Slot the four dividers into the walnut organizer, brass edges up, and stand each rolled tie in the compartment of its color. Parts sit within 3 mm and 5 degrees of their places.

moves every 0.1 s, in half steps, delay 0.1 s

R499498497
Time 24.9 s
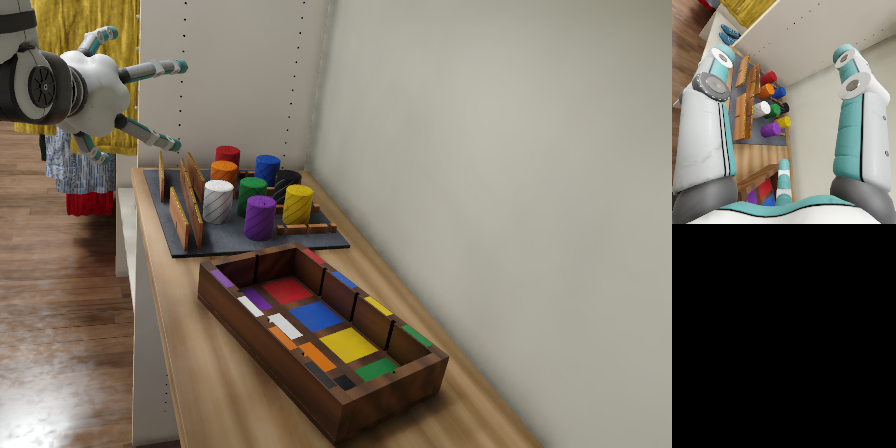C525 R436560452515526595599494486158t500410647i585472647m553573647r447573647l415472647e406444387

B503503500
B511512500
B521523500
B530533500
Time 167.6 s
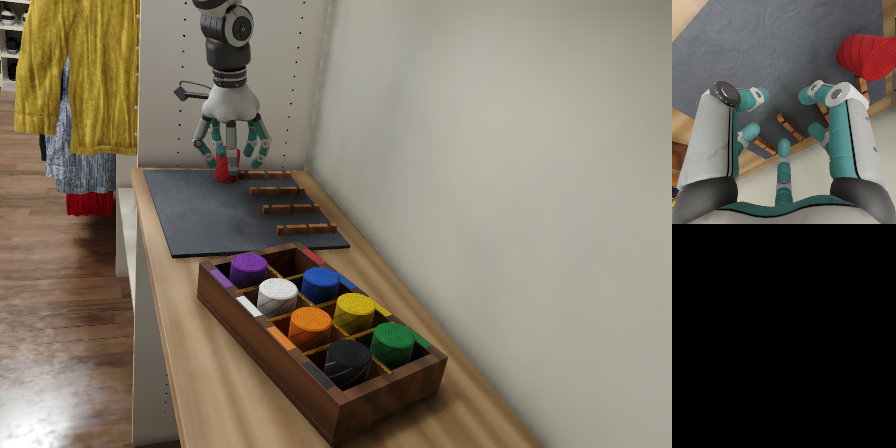C525 R466600523510599512590485542067t500459647i539487646m525534647r476533647l461487647e418460464

R473498614488494513500
R478500597489496511500
R482500575491498505500
R487502549497498503500
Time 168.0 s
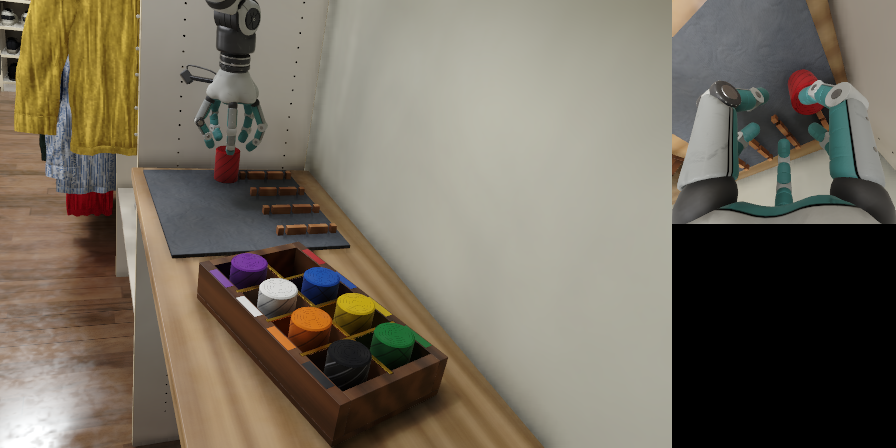C525 R460600550501600502589498546067t500459647i539487646m525534647r476533647l461487647e416478480

R491504527499498502500
hold
R500498500
hold
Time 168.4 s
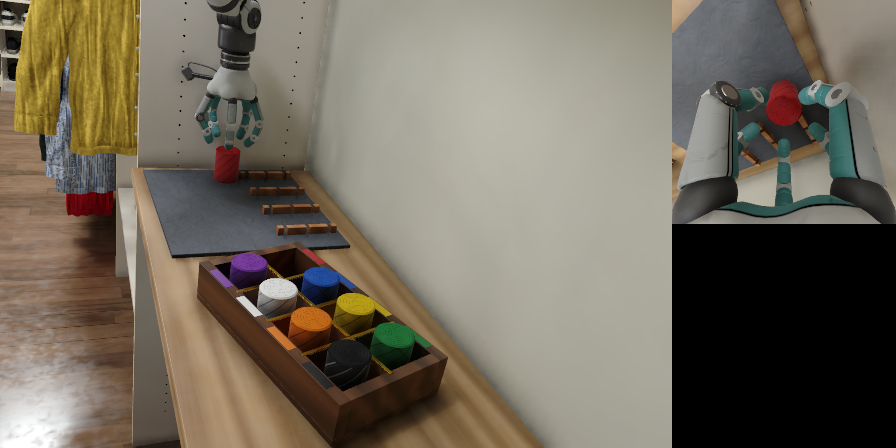C525 R459601555500600500588500547067t500459647i539487646m525534647r476533647l461487647e416481482

hold
R499504497
R499512497
R499522497
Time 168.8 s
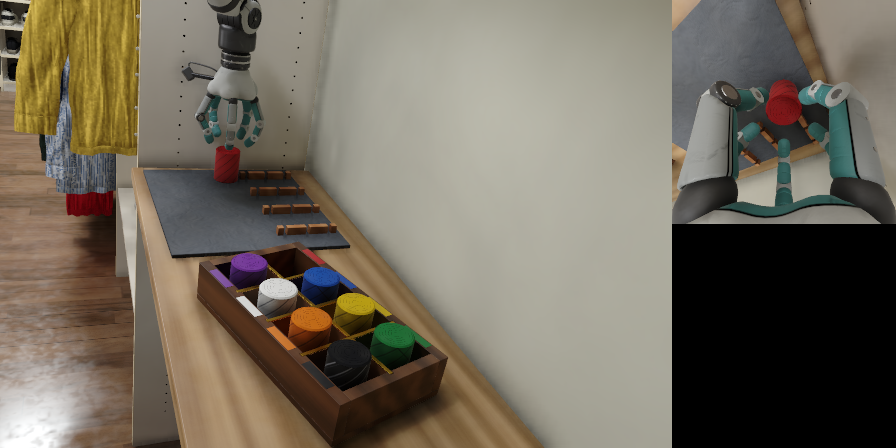C525 R459602555500600501588500547067t500459647i539487646m525534647r476533647l461487647e416482482

R501528498500500500500t500502500i499500500m499499500r501499500l502501500
R501526498t500506500i496501500m497496500r503496500l505502500
R499514497
R497506497i496502500m497496500r503496500l504501500
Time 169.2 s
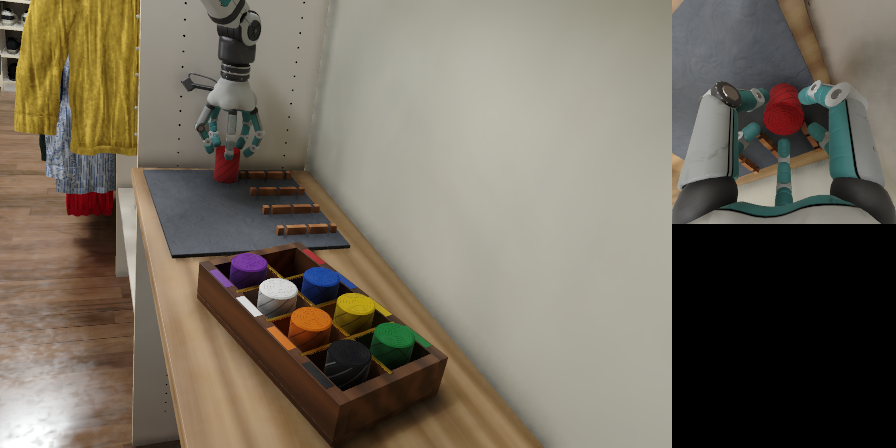C525 R459607555500600500588500547064t500461647i538487646m524533647r477532647l462488647e417485483

Rt500502499m498498499r502498499l503501499
Rt500506498i493502498m496494498r504494498l507502498
Rt500502500i498500500m499498500r501498500l502501500
Rt500503501i496501501m498497501r502497501l503501501
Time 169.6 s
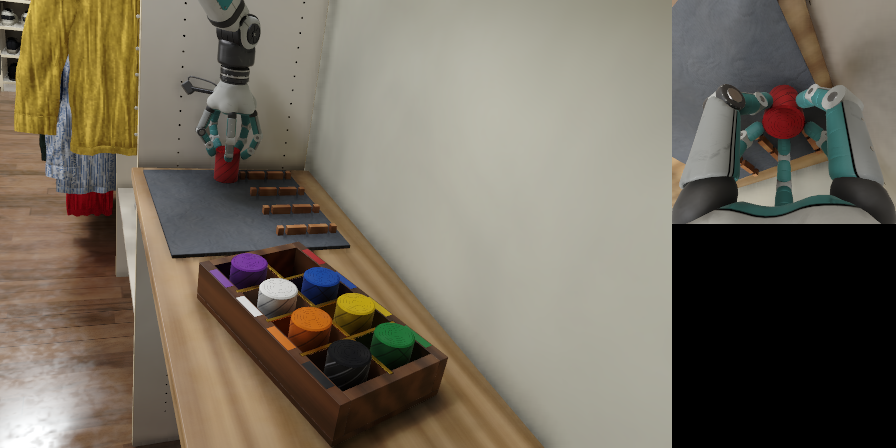C525 R459609555500600500588500547050t500467646i532490646m520527646r481527646l469490646e417486483

Rt500498501m501502501r499502501l498499501
Ri496501500
Rt500502499i499501499m499499499r501498499l502500499
Rt500506498i494502497m496494498r504494498l507502498
Rt500510497i490503496m493490496r507490496l512504496
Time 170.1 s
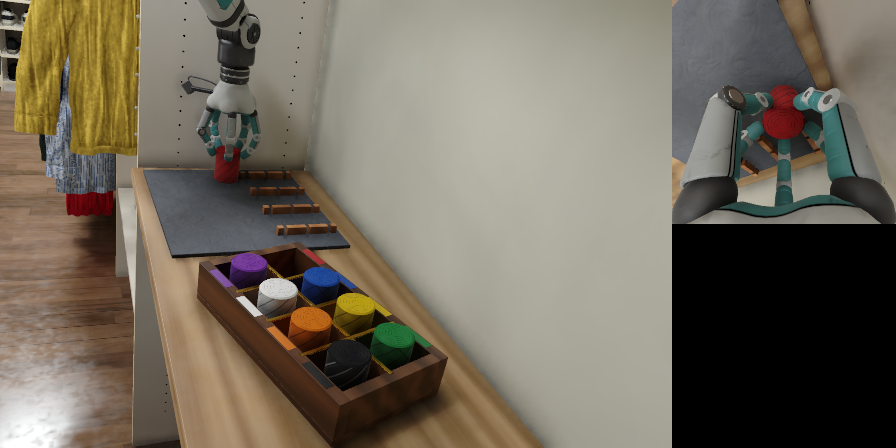C525 R459609555500600500588500547051t500467646i530490646m520527646r480527646l468490646e417486483

Rt500509497i488504495m492489496r508489495l513504495
hold
hold
R499484497m494492496
R500468496
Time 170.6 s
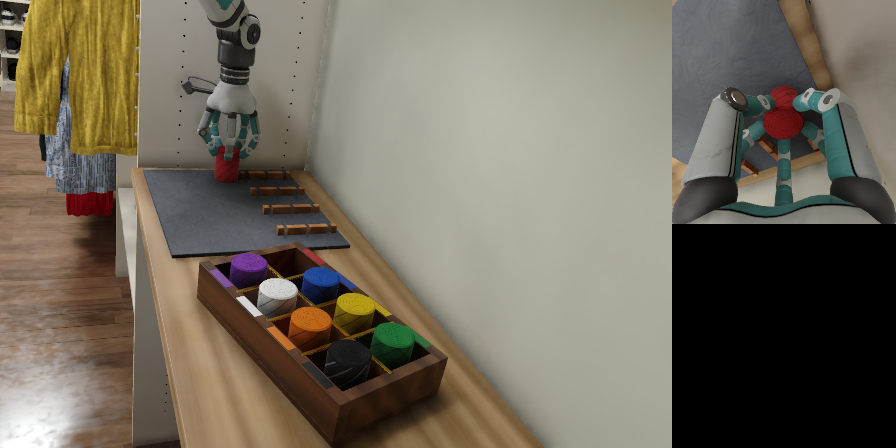C525 R459608555500600500588500547045t500470646i529491646m517524646r482525646l471490646e417485483

R502452490500502500500
R506440481
R515442452500502500500
R528450421500504500500
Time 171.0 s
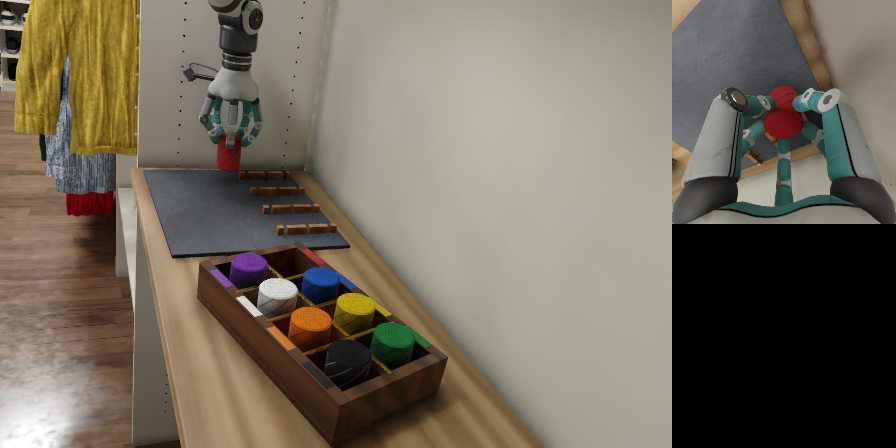C525 R460598553500600500589500546044t500470646i528491646m517524645r482525646l471490646e417476478

R537464399500504500500
R541476389500506500500
R541484385500506500500
R541490385498506499500
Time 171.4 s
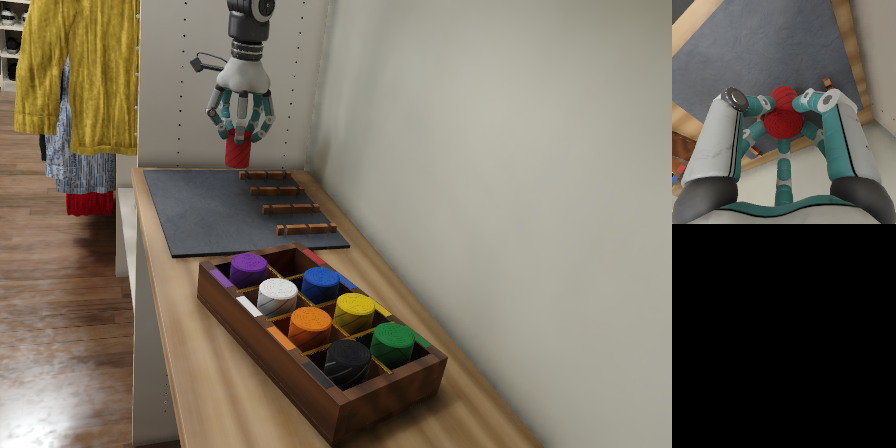C525 R469592531500600501591499542044t500470646i528491645m517524645r482525646l472490646e420463466

R543494386497508501500
R543496386499508502500
R543496384500508500500
R542498383498508499500
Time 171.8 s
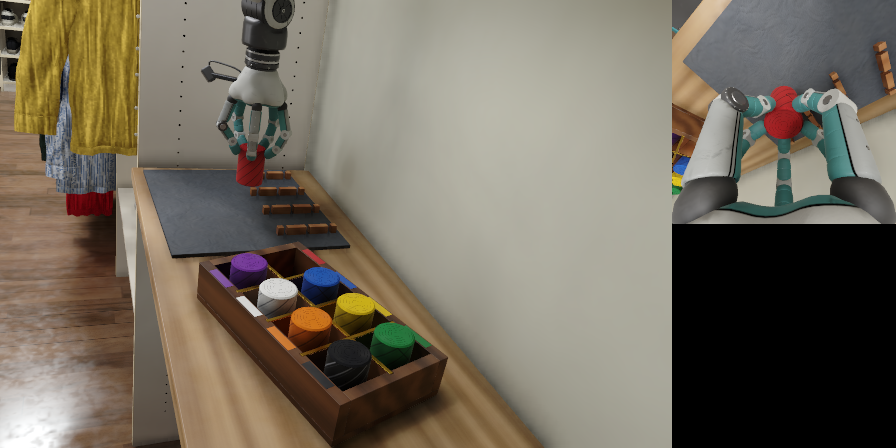C525 R478591506499600501593500537044t500470646i528491645m517524645r482525646l472490646e424457454

R541498385498506499500
R543498386498506499500
R543498384498508499500t500507497i490502496m495493497l510504496
R543500384500508500500
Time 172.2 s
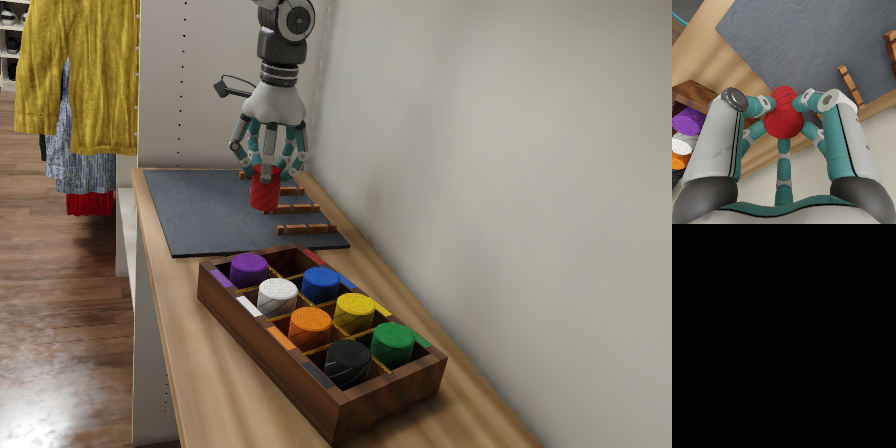C525 R488591481500600500595500533044t500470646i528491645m517524645r482525646l472490646e429454442

R541500385500506500500
R539500390498504499500
R534500408498504499500
R526502426
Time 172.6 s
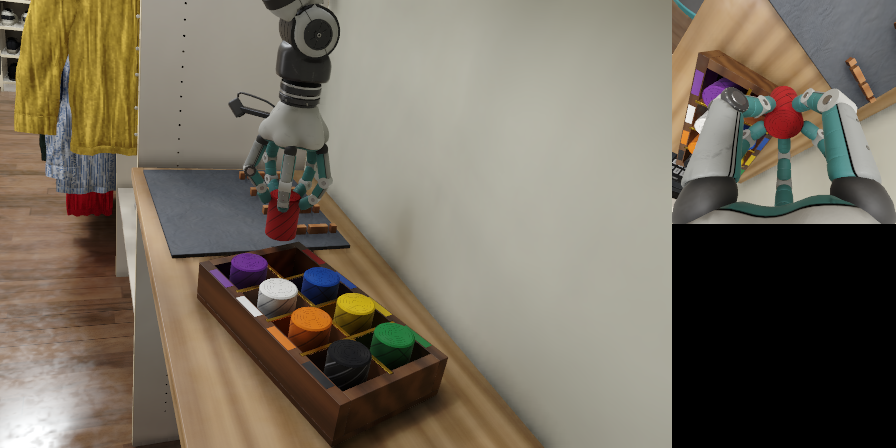C525 R497591457500600500596500528044t500470646i528491645m517524646r482525646l471491646e433453432

R516504450
R510504471
hold
hold
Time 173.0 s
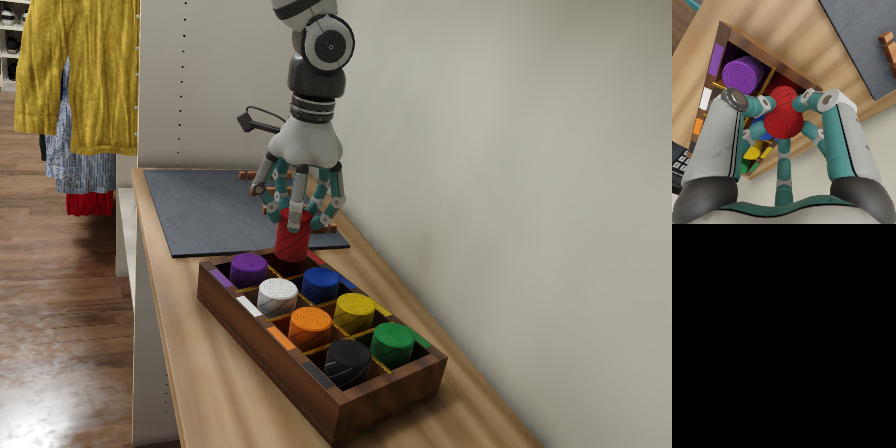C525 R500592448499600500596500528044t500470646i528491645m517524646r482525646l471491646e435454429

R498498499501502498500
hold
hold
R499504497i491503496r506490496l510502496
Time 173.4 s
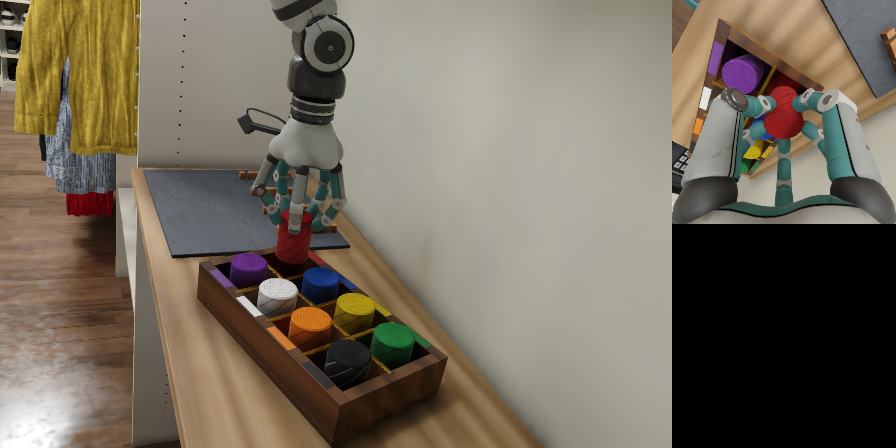C525 R500593448500600500596500527044t500470646i528491645m517524646r482525646l471491646e435454429

R499516497
R499532497
R499544497
R499548497
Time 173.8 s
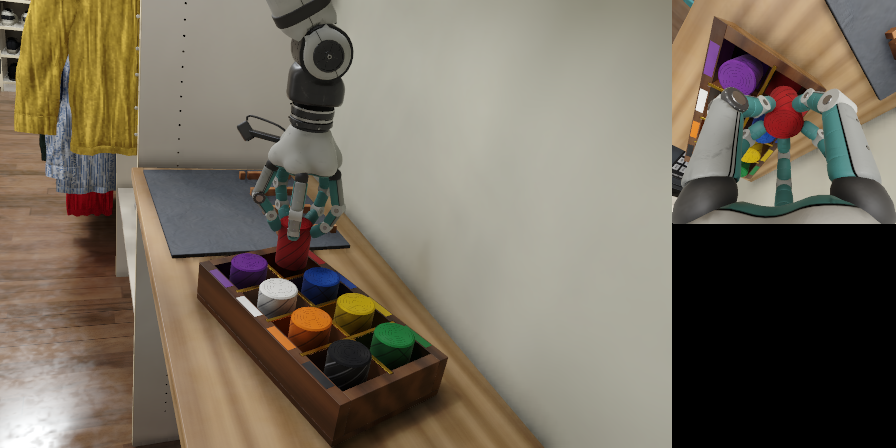C525 R501596448500600500596500527043t500470646i528491645m517524646r482524646l472490646e437456429

R499546497
R498534499
R498522499
hold
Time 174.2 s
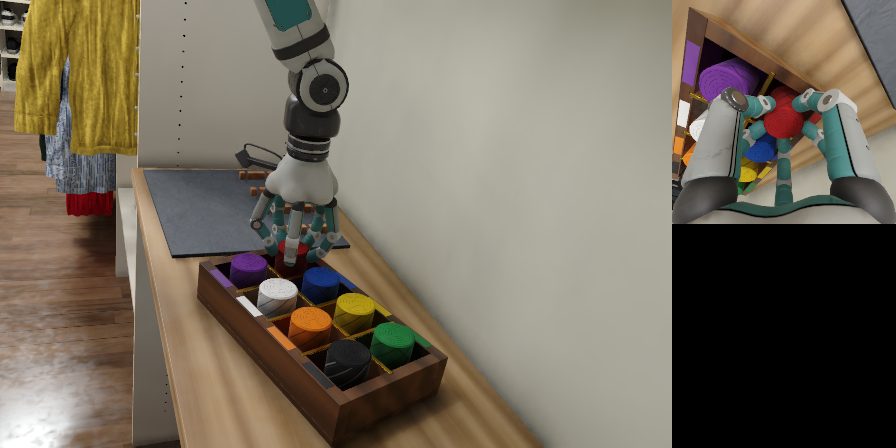C525 R501607448500600500596500527043t500470646i528491645m517524646r482524646l472490646e442463431

R499500497t500505498i493502497m496494497r504493497l508502497
Rt500502499i498501499m498498499r501498499l503501499
Rt500499500i501500500m500501500r500501500l499500500
hold
Rt500499500m501501500r500501500
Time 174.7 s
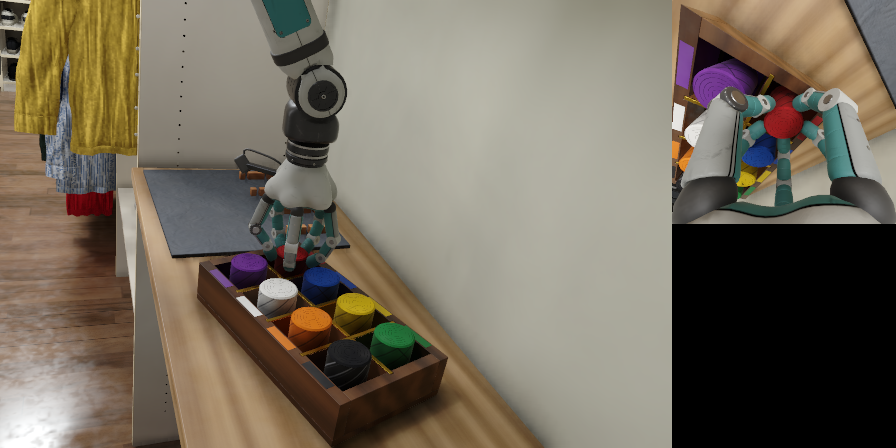C525 R501608448500600500596500527046t500469646i530490646m518525646r481526646l470490646e442463431

Rt500499500i501500500l499500500
Rt500497500i502499500m502502500r498502500l498499500
Rt500494500i506498500m504505500r496504500l494498500
Rr496504500
Rr498503500l496499500
Ri502500501
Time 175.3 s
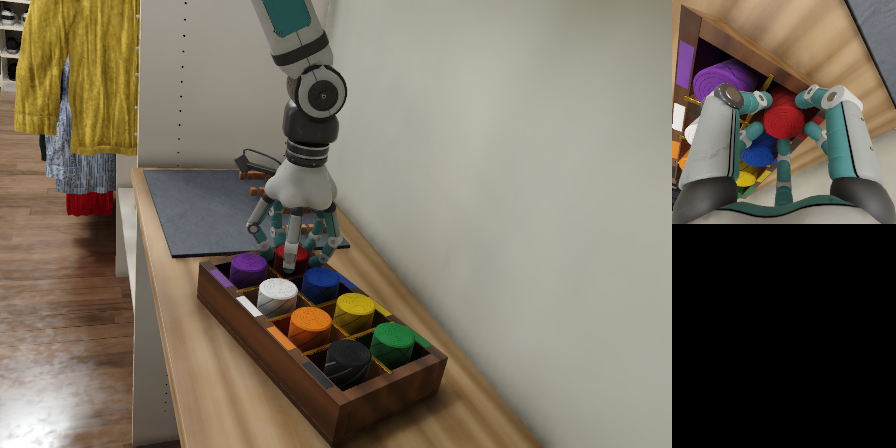C525 R501608448500600500596500527058t500463646i535488646m522530646r478530646l464488646e442463431

Ri501500501m500501501
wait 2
R499478497501500498500
R497456497500500494500t500497501i502499500m501502500r498502501l498500501
R496434498503500486500t500494501i505498500m503505500r496505501l494499501
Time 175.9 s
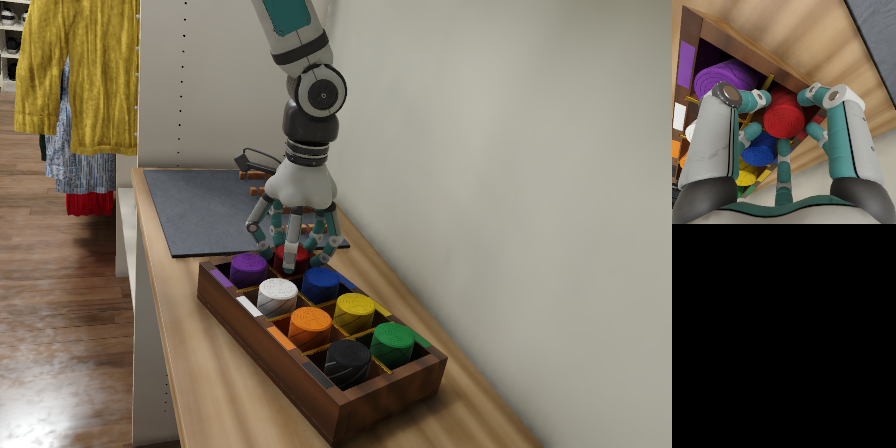C525 R501605448501600501596498527060t500462646i537488647m522531647r478531646l464488646e440459430

R494420498507498479500t500491501i509497500m505507500r495508501l491498501
R497412497507500473500t500489500i510497500m507509500r494509500l490497500
R497410497508500471500t500489500i511496500m507509500r493510500l489496500
R496410498510500471500t500489500i511496500m507509500r493510500l489496500
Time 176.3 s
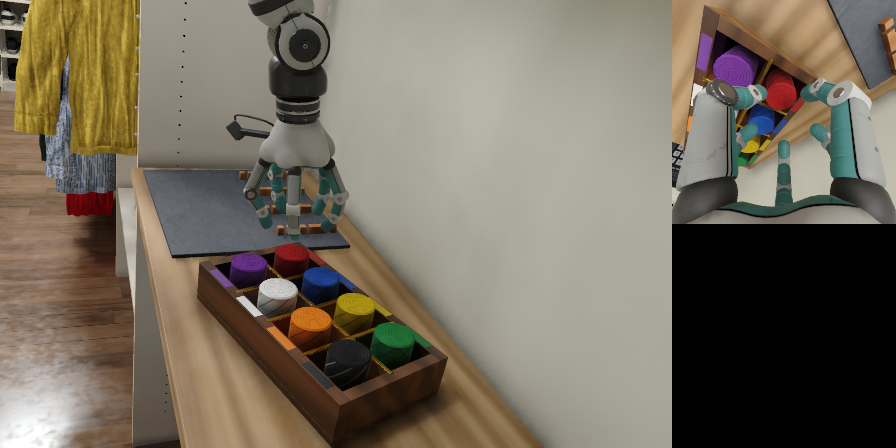C525 R501588448518598505594481527081t500451647i546485647m528539647r472539647l454486647e425446426

R496412498510500471500t500489500i512496500m507510500r493510500l488496500
R497426497506500474500t500489500i512496500m507510500r493509500l488496500
R497444497506500481500r495507499
R499468497505500489500
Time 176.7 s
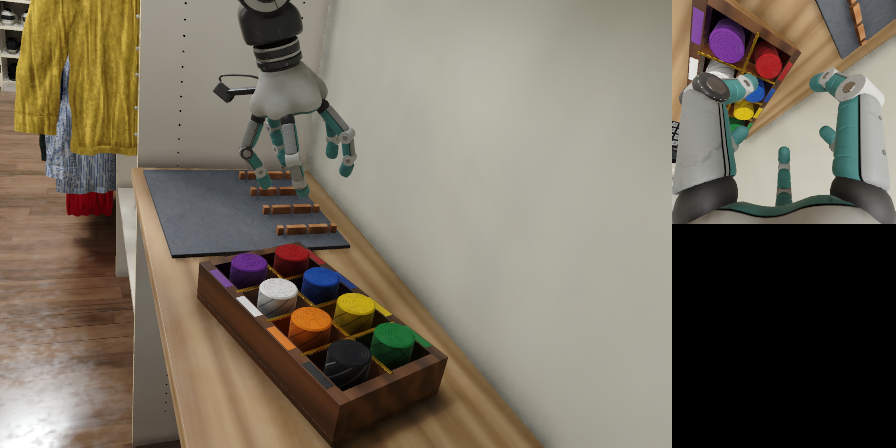C525 R501570448538592510589461525108t500438647i559480647m536550647r464550647l441481647e410437422

hold
hold
hold
hold
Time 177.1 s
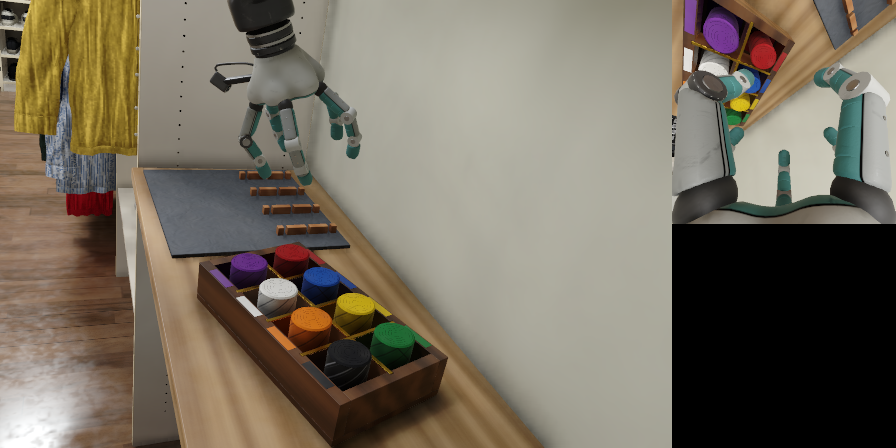C525 R501568448541591512587458525114t500435647i562480647m538553647r462553646l438480647e409436421

R496498498
hold
hold
hold
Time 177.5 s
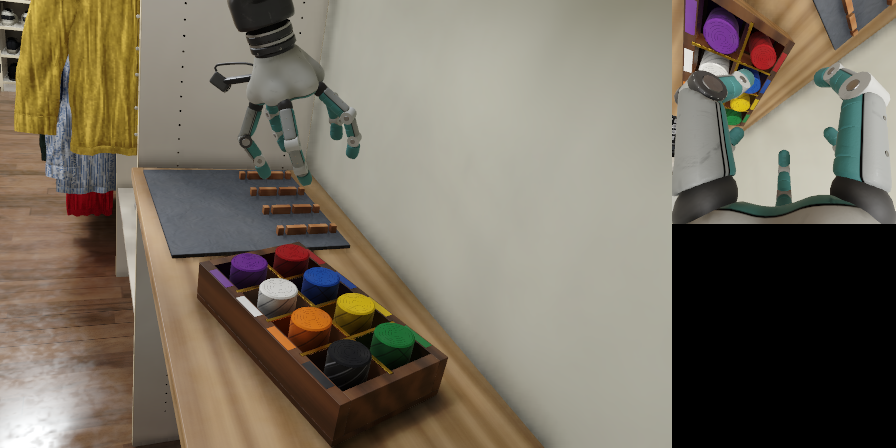C525 R501568448540591512587458525114t500435647i562480647m538553647r462553646l438480647e409436421

hold
hold
hold
hold
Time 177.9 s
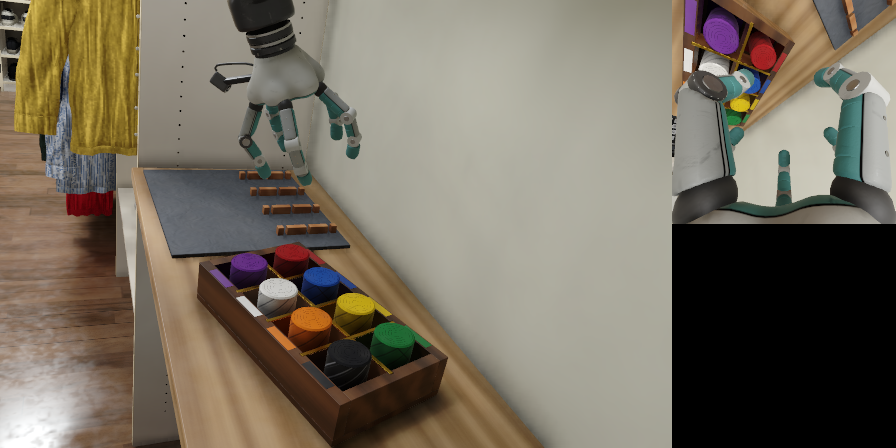C525 R501568448540591512587458525114t500435647i562480647m538553647r462553646l438480647e409436421

done
